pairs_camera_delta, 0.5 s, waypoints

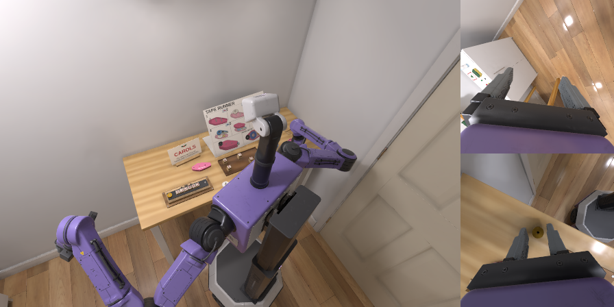R 445 -4 1480, 30 74 60, -45 67 -59, 39. L -525 346 807, -44 62 65, 85 53 7, 94. Base. Camera 1142, 4 -65 -76

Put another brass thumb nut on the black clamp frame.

R: position x=+1 y=+12 z=+12 rotation rx=+0.1 ry=+0.0 rz=-0.1 | L: position x=+0 y=+0 z=+0 | base forward=+0 left=+0 turn_left=+0.0
